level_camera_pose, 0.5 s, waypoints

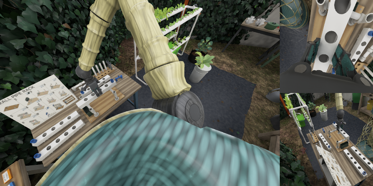R -358 649 444, 0 100 1, -72 -1 70, 46. Base. Camera 852, 0 83 55, 100 0 0
R410662361500600501428499570046 B500500500

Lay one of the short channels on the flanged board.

R411671359500600501428499570036
